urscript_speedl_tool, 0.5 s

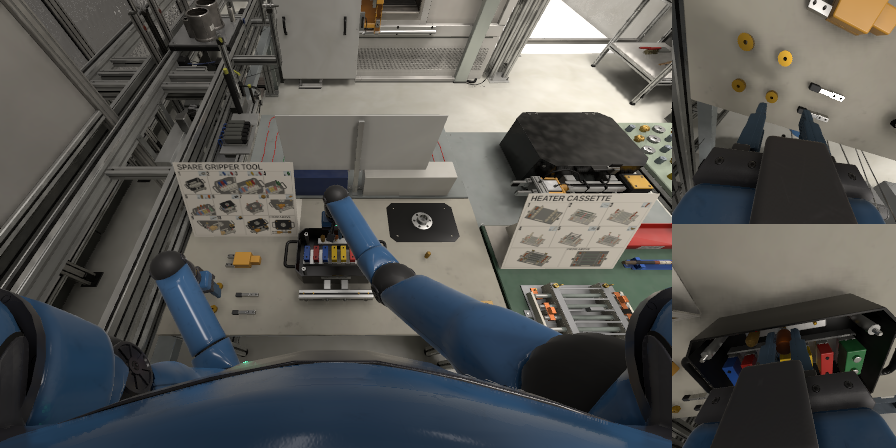R -1 824 468, 0 100 0, 100 0 0, 20. L -399 794 237, 0 100 0, 98 0 18, 48. Base. Head 0 58. Camera 906, 0 85 53, 100 0 0

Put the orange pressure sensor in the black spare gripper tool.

speedl(in_tool([0.000, -0.001, 0.034, 0.00, 0.00, 0.00]), a=5) # right
rq_move(230) # right
speedl(in_tool([0.000, 0.000, 0.000, 0.00, 0.00, 0.00]), a=5) # left
rq_move(125) # left
set_base([0.000, 0.000, 0.000])
set_head([0.00, 0.00])
